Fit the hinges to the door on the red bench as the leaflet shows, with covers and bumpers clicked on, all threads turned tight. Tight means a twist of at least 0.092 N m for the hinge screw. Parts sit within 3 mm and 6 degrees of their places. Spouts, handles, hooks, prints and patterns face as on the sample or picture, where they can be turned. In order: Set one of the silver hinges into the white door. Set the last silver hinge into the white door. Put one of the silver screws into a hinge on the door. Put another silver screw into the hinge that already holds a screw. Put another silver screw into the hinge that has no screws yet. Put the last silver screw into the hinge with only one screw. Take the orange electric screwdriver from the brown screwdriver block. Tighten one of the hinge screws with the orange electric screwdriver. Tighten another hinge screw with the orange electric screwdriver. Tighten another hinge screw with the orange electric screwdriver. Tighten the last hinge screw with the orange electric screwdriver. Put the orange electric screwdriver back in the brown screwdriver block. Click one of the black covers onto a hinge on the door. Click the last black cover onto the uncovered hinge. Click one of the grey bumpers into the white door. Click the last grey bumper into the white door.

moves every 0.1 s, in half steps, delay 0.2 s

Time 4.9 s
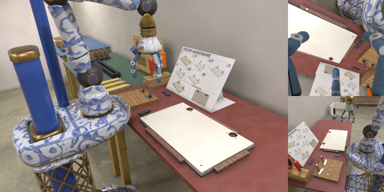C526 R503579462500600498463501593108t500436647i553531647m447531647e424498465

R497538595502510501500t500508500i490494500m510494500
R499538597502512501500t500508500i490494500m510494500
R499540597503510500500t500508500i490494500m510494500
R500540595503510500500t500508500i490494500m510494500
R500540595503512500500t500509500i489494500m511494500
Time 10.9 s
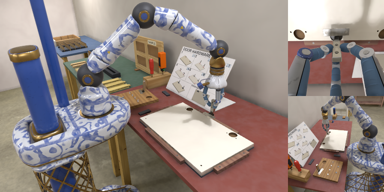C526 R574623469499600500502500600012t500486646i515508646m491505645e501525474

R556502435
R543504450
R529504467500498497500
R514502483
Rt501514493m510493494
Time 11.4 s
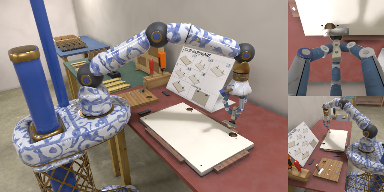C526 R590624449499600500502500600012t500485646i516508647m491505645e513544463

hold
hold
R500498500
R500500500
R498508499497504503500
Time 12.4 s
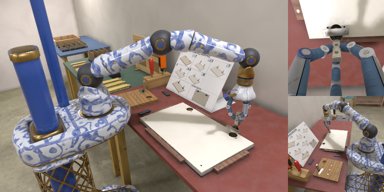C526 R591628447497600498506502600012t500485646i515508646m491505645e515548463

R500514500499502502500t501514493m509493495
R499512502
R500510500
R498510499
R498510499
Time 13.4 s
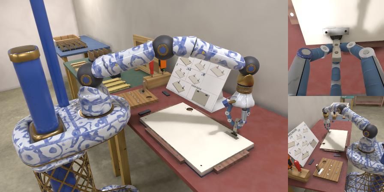C526 R591635447494600496507504600012t500485646i515508646m491505646e517553463

Rt500499500i499500500m501500500
Ri501500500m499500500
Rt500499500i501501500m499501500
Rt500499500i502501500m498501500
R500500500t500498500m497502500
Rt500491499i507504499m490506500
Rt500489499i509505499m487507500
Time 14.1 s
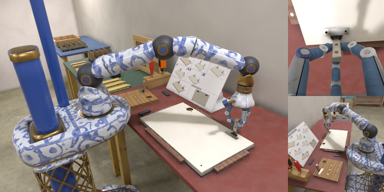C526 R591636446494600496507504600017t500483647i518510647m489506646e517553463

Rt500492500i506504500
Ri502502500
hold
hold
R500498500m499501500
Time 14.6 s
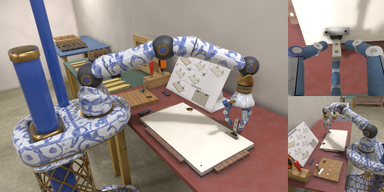C526 R591635447494600496507504600040t500472646i525514646m477513646e517553463

R500496500
R500490500
R500480500
R500466500
R498454499
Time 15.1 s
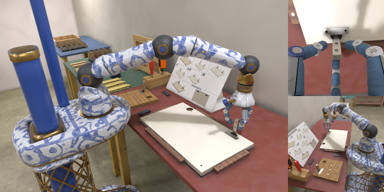C526 R591634447494600496507504600041t500472647i525514646m475514646e516553463

R491452511
R475458532500502500500
R457468556501504498500
R443480572501504498500
R435490582502504501500
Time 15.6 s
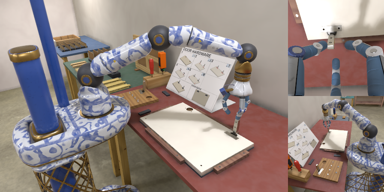C526 R587623451495600496509504600041t500472647i525514646m475514646e513544465

R433494587502504501500e454436550
R433498587e455444549
R431498586500504500500
R431498586
R434500586502504501500
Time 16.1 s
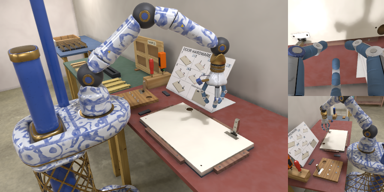C526 R568621476496600497513503599041t500472647i525514646m475514646e498521480

R434500586502504501500
R434498586502504501500
R434498586
R434500586500502500500
R434500586500504500500
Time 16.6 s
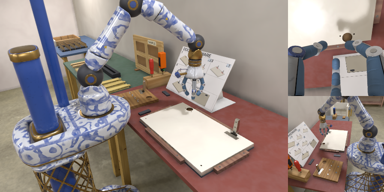C526 R550621500497600498516502599041t500472647i525514646m475514646e486512489

R433498585502504501500
R434500583503504500500
R434500586
R433500587500504500500
R434498586500504500500
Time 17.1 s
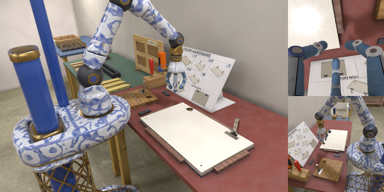C526 R534621522498600499519501598041t500472647i525514646m475514646e477508495

R434498586
R434500586502502501500
R434500586503504500500
R434500586501504498500
R436500584500504500500
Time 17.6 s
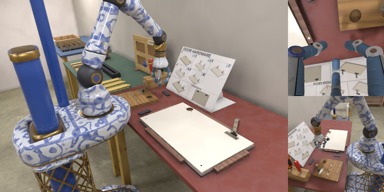C526 R515621546498600499522501598041t500472647i525514646m475514646e470507503

R436502584500504500500
R439504580503504500500
R444508571
R456512557501502498500
R469516539501504498500
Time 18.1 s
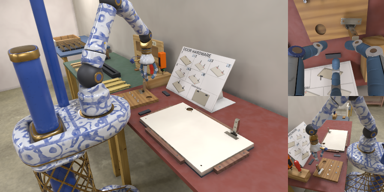C526 R498622569499600500526500597041t500472647i525514646m475514646e464509513

R483514523
R493508508
hold
hold
hold
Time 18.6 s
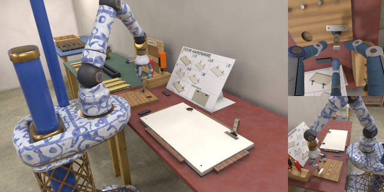C526 R492625576500600500527500596041t500472647i525514646m475514646e462512519

R503510503t500505500i496498500m504498500
R505524504
R505538504t500505500i496498500
R502544501498500499500t500505500i496498500m504498500e503520527
R500538500t500505500i496498500
R498528499t500505500i496497500m504498500
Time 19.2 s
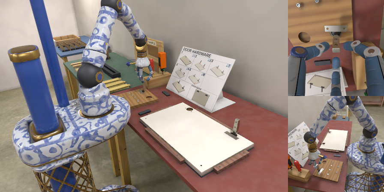C526 R493630577500600501527500596032t500477647i521513646m478513646e464515521

R500514497t500505500i496497500m504498500
R500504500t500505500i496497500m504498500
Rt500503500i498499500m504498500
Rt500499500i501500500m504497500
Rm504497500
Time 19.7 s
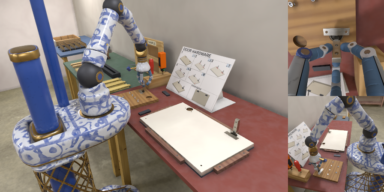C526 R493636577500600500527500596020t500484647i516510647m484510646e465517525

Rm504497500
Rm504498500
R500496500t500501500i499499500m501500500
R500482500t500505498i494497497m505497497
R503468497t500507497i491495496m507496496
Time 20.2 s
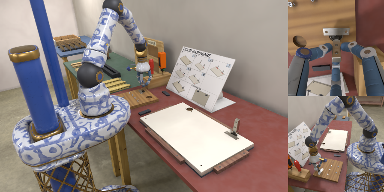C526 R493636577501600500527500596017t500483647i517510647m489506647e464517525

R518462479500496500500
R538462459500494500500t500507497i491495496m507496496
R558472439500492500500t500508496i490494495m508495495
R571482427500492500500t500509495i489493494m509495494
R576492420500492500500t500510495i488491493m511494493
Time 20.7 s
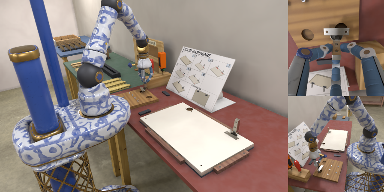C526 R497628573501600500525500597013t500485646i515509646m491505646e464513519

R575496419499492502500t500511495i486490492m512493493
R575496419499492502500t500512494i485490491m512493492
R576496420500494500500
R578498419498494499500m512493493
R575498419498492499500
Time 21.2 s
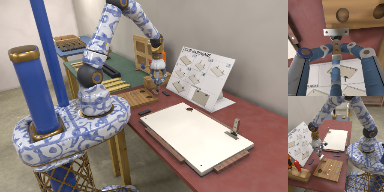C526 R519626549500600500517500599011t500485646i515509646m492505645e474510506

R575498419500492500500
R578498419500492500500
R576498420498492499500
R575498422500492497500
R570498428501492498500
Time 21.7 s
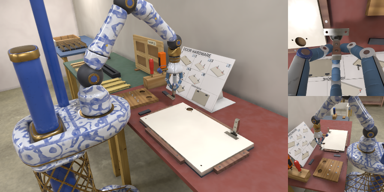C526 R538626529500600500510500599011t500485646i515509646m492505645e482512498

R560500436500492500500
R547504451498492499500
R530506468498494499500i486489492m512494493
R514502483
R504500495
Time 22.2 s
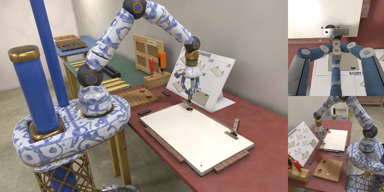C526 R555626510500600500502500600011t500485646i515509646m492505645e491517490

hold
hold
R500508500496500507500
R501518498494502513500
R503524500494504513500
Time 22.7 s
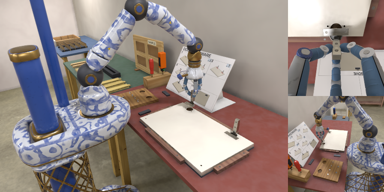C526 R557626508500600499501501600011t500485646i515508646m492505645e493519490

R500520500495502509500
R499514502
R500512500
R500510500e503506508
R500510500
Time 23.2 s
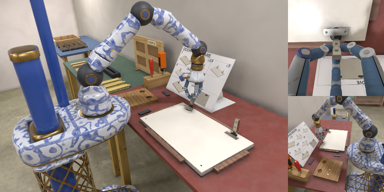C526 R557631508491599495502505600011t500485646i515508646m492505645e498524492

R500510500
R500510500
R500506500
hold
Ri485489490m510494493
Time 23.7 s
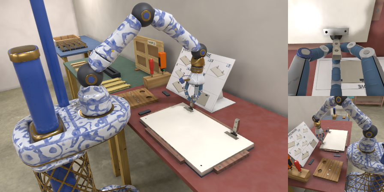C526 R557635508491600495503505600011t500485646i515508646m492505645e499525493

hold
Rt500509496i489491494m508495496
Rt500503499i496497499m503498499
R500498500t500499500i501500500m500501500
Rt500499500i501501500m499501500
Rt500499499i501501499m498501499
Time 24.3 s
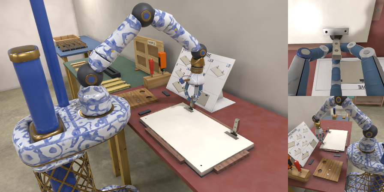C526 R557635508491600495502505600014t500484646i516509647m491505645e499525493

Rt500498500i502501500m498501500
Rt500494500i505503500m493504501
Rt500494500i505503500m491505501
Rt500496500i502502500m492505501
Rm494503501
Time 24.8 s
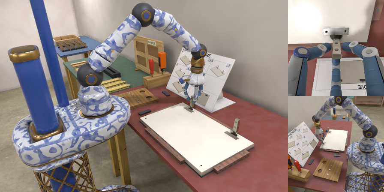C526 R557635508491600495502505600023t500479646i520511646m487508645e499525493

Ri499500500
R500498500
R500494500t500499500
R500482500
R500470500
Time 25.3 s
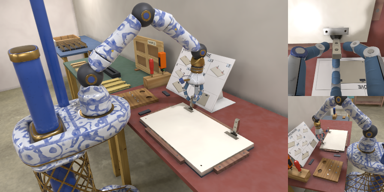C526 R557634508491600495502505600031t500477646i521512646m480512646e499525493

R500462500
R500462500
R498478499
hold
R500500500
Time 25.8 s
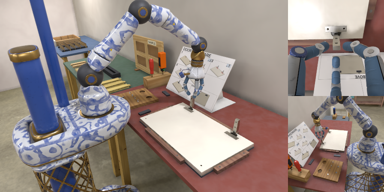C526 R557626508492600495503505600032t500476646i521512646m480512646e496522492

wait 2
Rt500492503i507504503m492504503
Rt500475506i523513506m476514506
Rt500457504i539522503m461523503
Rt500457498i541523497m459524497
R500498500t500468494i529516494m472516494
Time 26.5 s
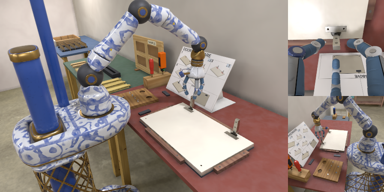C526 R557626508491600495503505600066t500458652i535521651m464521652e495521492

hold
hold
hold
hold
R489492504t500506500i497499500m502499500
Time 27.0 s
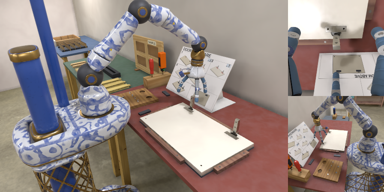C526 R557626508491600495503505600142t500418647i571540647m430541647e495521492

R474484512501500498500t500513500i492496500m507496500
R451488521503500497500t500512500i489494500m510494500
R430500529t500509500i490494500m509495500
R416510536501498498500t500506500i490494500m509495500
R408516542501498498500t500504500i490494500m509495500
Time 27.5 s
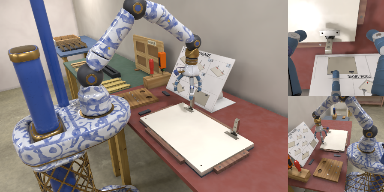C526 R549624512493600496503504600124t500431647i561535647m438536647e491517492

R404520541501500498500t500504500i490494500m509495500
R402522540501500498500t500506500i490494500m509495500
R404524541501500498500t500507500i490494500m509495500
R403524543501500498500t500508500i490494499m509494500
R404524544503498497500t500508500i490494495m510494499
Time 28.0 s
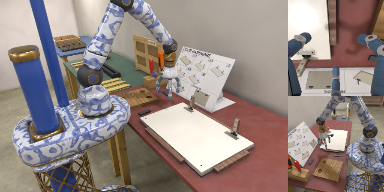C526 R524629523496600498502502600097t500440647i546526647m452528647e478509495

R404524541t500508499i490494490m510494494
R405524540501500498500t500508500i489494488m511494490
R408526540501500498500t500509498i490495491m511494488
R415526538501500498500t500511493i491495495m510495491
R429526531501498498500t500512489i498499498m509495495
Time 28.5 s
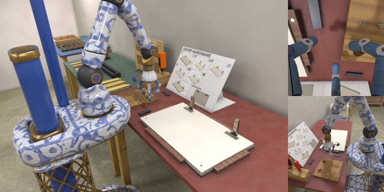C526 R495637536499600499501501600058t500454646i527516634m470517637e467506503

R449526522503498497500t500512489i496498500m502499499
R470524514t500510493i497498500m504498500
R486514507t500508497
Rt500506499
Rt500496502i496498498m504497498
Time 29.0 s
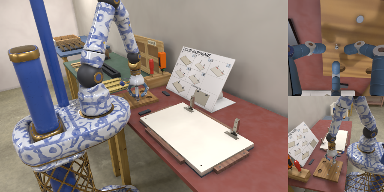C526 R483643542501600500500500600035t500472633i521512633m478513633e463508511

Rt500503498i487493492m513492492
R501502498t500506499i498499500m502498500
R501508498i499499502m502499502
R500512500t500504500i500500504m500500504
R500516500t500504500m503499501
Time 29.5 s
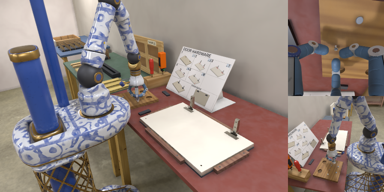C526 R483644542500600501500499600022t500478632i515509631m485509631e464508511

R498518499t500505500i496498500m504498500
R498516499t500505500i496497500m504497500
R500510500t500504500i496497500m504497500
Rt500504500i496498500m504497500
Rt500504500i496498500m505498500
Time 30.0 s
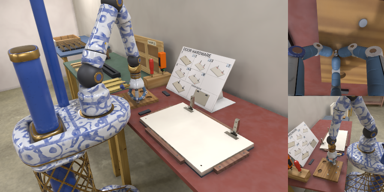C526 R483648542500600500500500600010t500485632i511506633m490506633e466511514

Rt500504500i496498500m505498500
Rt500501499i498499498m502499498
Ri497498497m502498497
hold
R500496500m502499498
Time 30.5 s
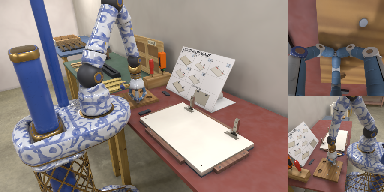C526 R483648542501600501500499600005t500487633i509505633m492505633e466511514

R500490500
R500484500
R501480498500502500500
R508464491
R517452477500502500500
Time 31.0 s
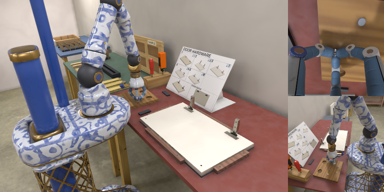C526 R483645542501600501501499600005t500487633i508505632m492504632e464509512

R536452455500502500500
R555462433500502500500
R563478420500502500500
R567492415
R570498415497502500500
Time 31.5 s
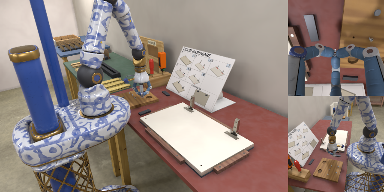C526 R492635530501600501503499600005t500487633i508505632m492504632e462503500

R570502415497504500500
R571502414
R570502412498504499500
R571502414e531510474
R570504415498502499500t500502498i499498498m501499499e533514473
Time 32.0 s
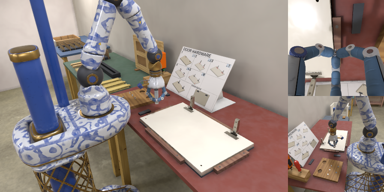C526 R513635504500600500506500600005t500487633i508505632m492504632e472504487

R570502415e537516469
R571502414498502499500e539516467
R571502414500504497500e540520466
R570502412
R570502415498502499500
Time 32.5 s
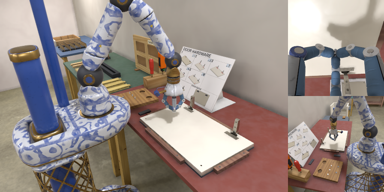C526 R531635482500600500507500600005t500487632i509505632m492504632e480507480

R570502415
R570504415498504499500
R570502415
R570502415
R571502414498502499500
